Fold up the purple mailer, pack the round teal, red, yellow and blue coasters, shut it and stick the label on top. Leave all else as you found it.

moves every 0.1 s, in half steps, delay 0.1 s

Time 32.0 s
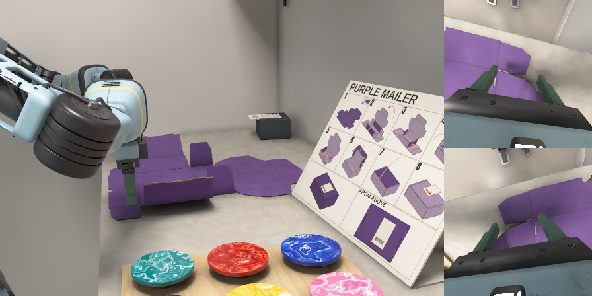C515 R446591483499600504475496597083e447538403 L426591563501600497477503597084e359543603

R492550486 L494552479496504500500
R493550488503502501500 L495550483
R497532499 L500530494
R497518508 L501518493
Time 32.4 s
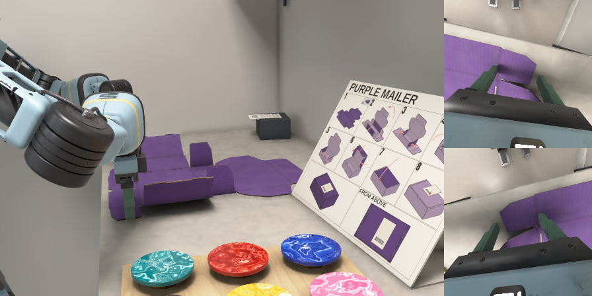C515 R445600481498600506476494597083e444541401 L425600560501600495479505598084e358547601

R495508515 L503508486
R494508522 L504508479
R493508526 L506508476
R494504522505498502500 L504504479
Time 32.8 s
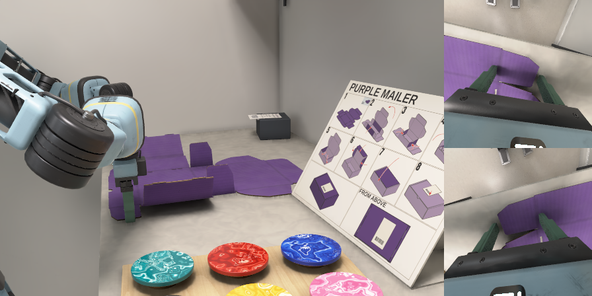C515 R444601482499600503477497597085e445541403 L425601559501600497479503598086e359547599

R495500515504498500500 L503500486
R497498510500498500500 L503498490502500499500
R497496510493498499500 L503496490507500501500
R497496510486498497500 L503498490512500504500
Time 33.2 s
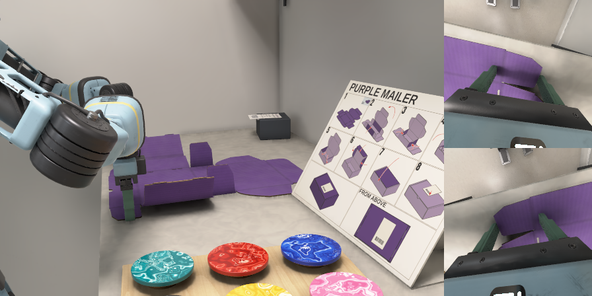C515 R444600484500600501476499597084e446541407 L426601558500600500478500598085e361548598

R496494510483498496500 L502496488516500502500
R495480515488498498500 L503480486512502502500
R493464520496498500500 L503464480504502500500
R492454529 L506454472500500500500
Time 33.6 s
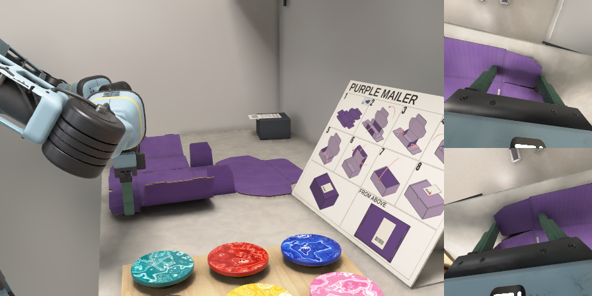C515 R444598484502599489476511597085e447540413 L426598557498599511479489597086e365548596

R493456531505500502500 L507458469496500500500e524482501
R497476510517500504500 L501476493481502497500
R504498483526500505514 L495496519469502493500
R507530474521500504500e481516432 L492524533467500492500
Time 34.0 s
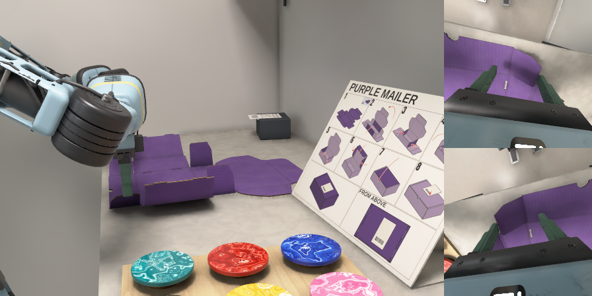C515 R443590487501600495476505597084e448538410 L426590555499600504479496598084e364544600

R503550481512498504510e478522457 L494540528468500491500
R501554491 L497534510467500492500
R503542497502500499500 L503508492465500493500
R501524497 L504480483467500494500
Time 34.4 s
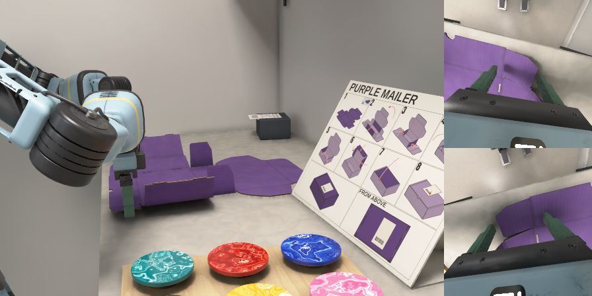C515 R444599484499600503475497597100e445541404 L425596559504598482479518596084e355544603

L504462479474500493493
L507460469485500495500
L510464460496500500473
L510478455498500501500
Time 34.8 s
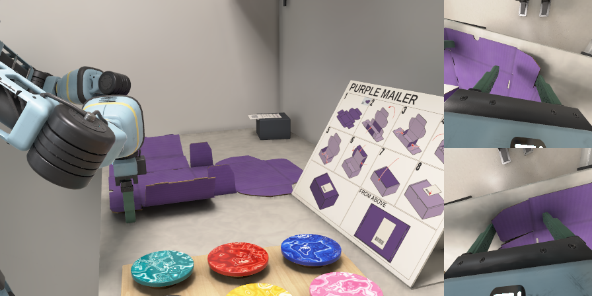C515 R444601484500600503476497597100e444542404 L426590555508593464480537591077e351544605

L510494460498500501479
L511506457
L511514452
L510526451
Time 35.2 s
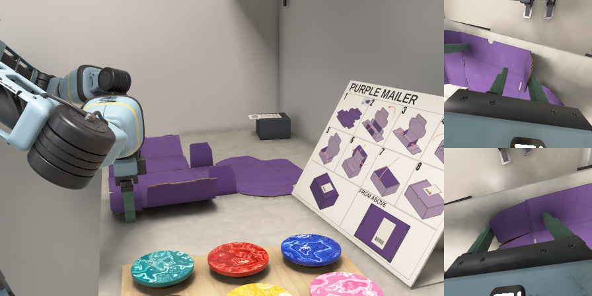C515 R444601484500600503476497597100e444542405 L428588545508593463480538591043e357546601

R499506498503500503490 L512538454
R500492496516500507500 L508544467
R499478498532500509487 L505540481
R498474505538500509500 L500526494
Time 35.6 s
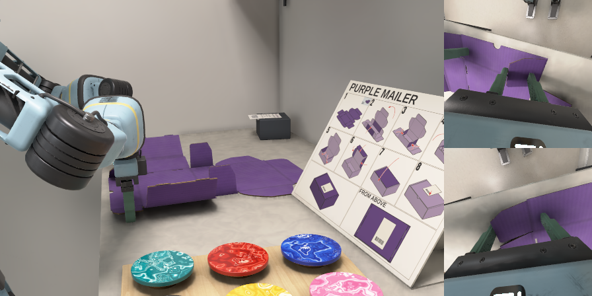C515 R444600483498600507476493597090e444542402 L430595536508593463480538591043e360551595

R498476512535500507500
R496468517529500508500
R494454524522500506489
R491456536512500504500
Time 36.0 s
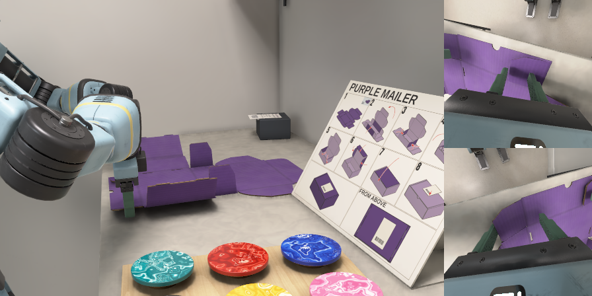C515 R444592485492594533477466591078e441539389 L430597535508593464480537591042e360552594

R489468543504500500479
R491482542
R491496536500500500482
R490508540
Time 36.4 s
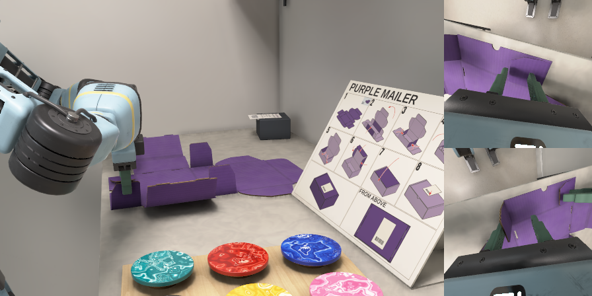C515 R442586493491593536477463590046e443541397 L430597535508593464480537591042e360552594

R488518546
R489530548
R489538543
R493542531
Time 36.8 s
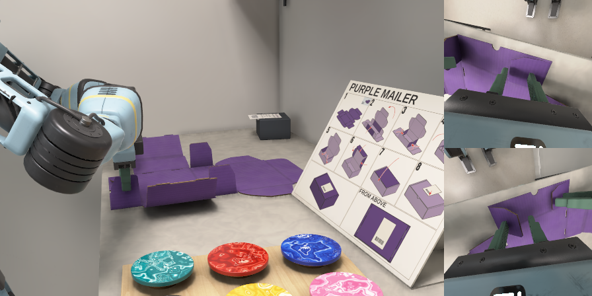C515 R439591503491593536477463590042e443545407 L430597535508593464480537591042e360552594

R496538517
R499522507
R499510503
hold
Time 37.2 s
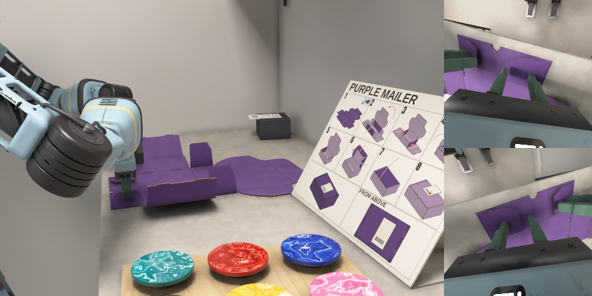C515 R439596506491593536477463590042e442546409 L430597535508593464480537591042e360552594

hold
hold
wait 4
R502494495496502489500 L504478494508498503509
R507478486488504475497 L506448489517496504521
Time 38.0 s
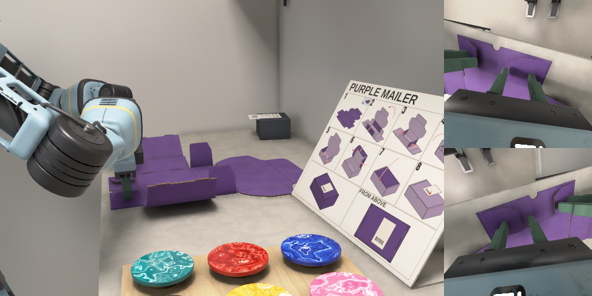C515 R439596506492593535477464591042e442546409 L430597535508593465480536591042e360552594

R512470480487506468500 L507432495521496504500
R509476475488506466494 L500436506524498506520
R508486471488504466500 L495442519525500507500e545466504
R509492468488504466495 L493450525525502507497e539458512
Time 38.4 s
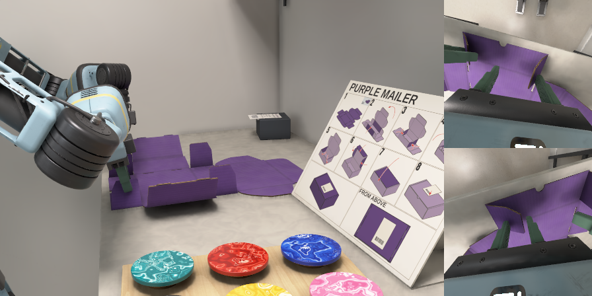C515 R441591501517595526474479594035e444544411 L431583535505598481477520595076e370548593

R511496468490504465500 L491470516522514500500e527466513
R511496468490502465496 L490488506517526495496
R508498467491504467500e506494504 L487498501514532492500e508482510
R509496468492504469487e510484509 L488498498513534490497e510470515
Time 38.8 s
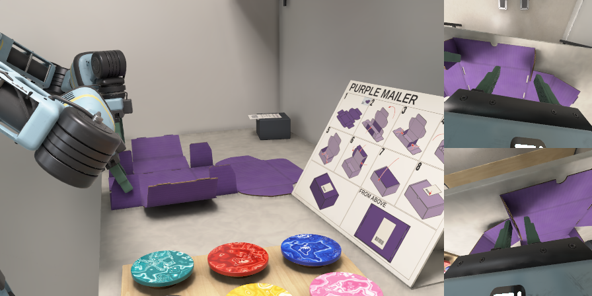C515 R443590493545588517473495596026e445543411 L429577538506600497493504600072e376540596

R505498481493502481500e507488508 L489498500516534491500e510472513
R502500495497500493487e502496506 L489498500516532491500e507482506
L488498498514532492500
R500502500499500503500 L488498498514532492495
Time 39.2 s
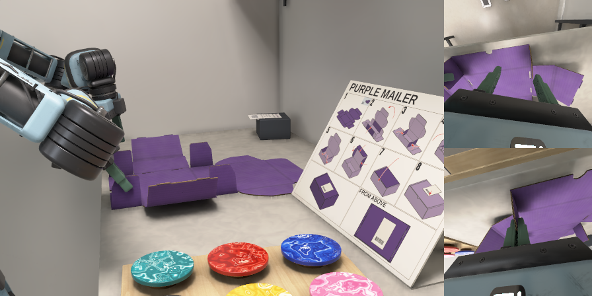C515 R444589490553584514474500597002e446541412 L426577538513599506518492598069e378536598

R505500502496500517500e513480501 L488498498514532492500
R512496502492500529500e525462503 L488498498516532491500
R514496503490500534500e522464502 L489498500516532491500
R514498503491500536500 L491500499514532492495
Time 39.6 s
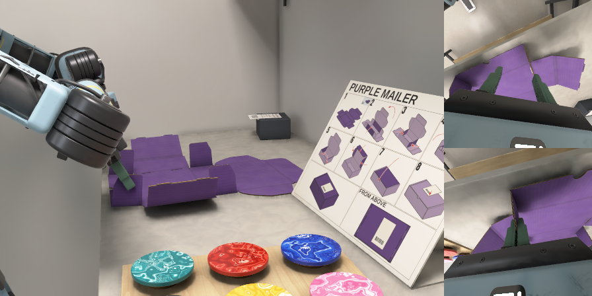C515 R446588491541591511474500596002e449537412 L424576538521597512538481591064e378535599

R514498503491502536500 L492500497513532490500
R515500505489502537500 L495502493513532490496
R515500505489500537500 L500506489516532491500
R517502504491500536500 L506508487516532491497
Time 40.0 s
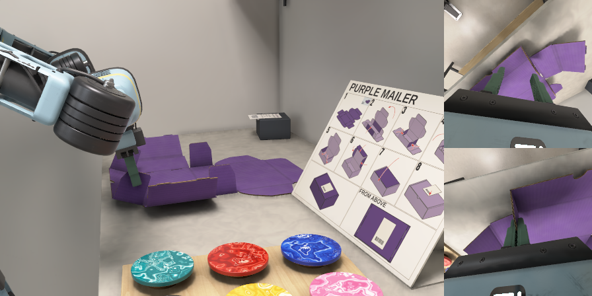C515 R449587492512599503474500596002e452532413 L423577536532593516559467574055e379533599

R517504504491500536500 L509510484514534492500
R517504504491502536500 L509510484514534492496
R515506505490502534500 L507510484515532490500
R515506505490500534500 L507510484515532490496
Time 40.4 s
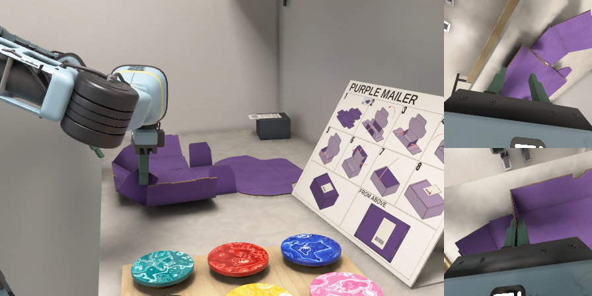C515 R453587493485599496474500597002e453531418 L424579533543589517572455552048e381533598

R515508505490500534500 L507510484514532492500
R514508503491500532500 L509510486514532492497
R509506501495500519500 L509512484514532492500e512490497
L509514486514530492493
